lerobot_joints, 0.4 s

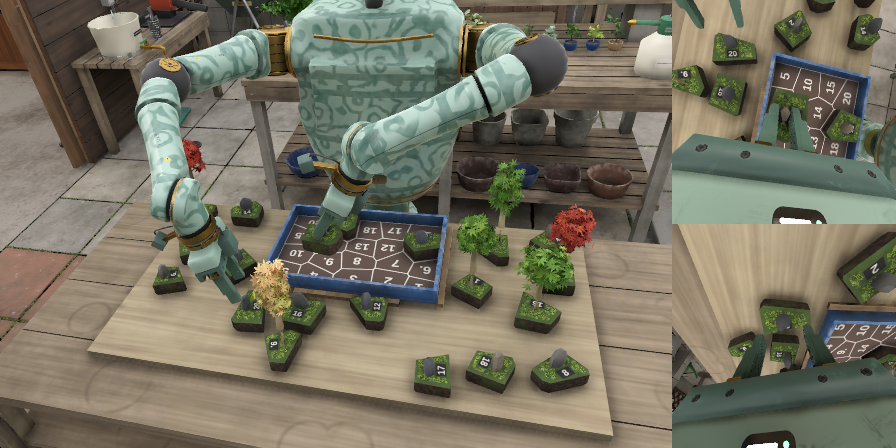R joints 108 26 -124 65 -73 79 77, 579 -179 112, -8 25 -96, -96 -29 0, 52. L joints 115 18 -117 100 -74 46 -35, 451 -44 160, 0 -50 -87, -100 1 0, 16. Torso joints 355. Base. Camera 1210 227 794, -75 -24 -62, -24 97 -9
{"right_j1.pos": 108.4, "right_j2.pos": 25.6, "right_j3.pos": -123.8, "right_j4.pos": 65.0, "right_j5.pos": -72.9, "right_j6.pos": 79.0, "right_j7.pos": 76.5, "right_grip.pos": 47, "left_j1.pos": 115.4, "left_j2.pos": 17.5, "left_j3.pos": -116.5, "left_j4.pos": 99.5, "left_j5.pos": -73.8, "left_j6.pos": 45.9, "left_j7.pos": -35.5, "left_grip.pos": 14, "t1.pos": 355.0, "forward.pos": 0.0, "left.pos": 0.0, "turn_left.pos": 0.0}

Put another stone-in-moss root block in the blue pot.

{"right_j1.pos": 108.8, "right_j2.pos": 25.6, "right_j3.pos": -124.0, "right_j4.pos": 65.6, "right_j5.pos": -73.2, "right_j6.pos": 78.8, "right_j7.pos": 77.2, "right_grip.pos": 47, "left_j1.pos": 117.4, "left_j2.pos": 6.3, "left_j3.pos": -115.6, "left_j4.pos": 100.0, "left_j5.pos": -77.0, "left_j6.pos": 40.9, "left_j7.pos": -19.6, "left_grip.pos": 0, "t1.pos": 353.7, "forward.pos": -0.2, "left.pos": -0.2, "turn_left.pos": 0.0}
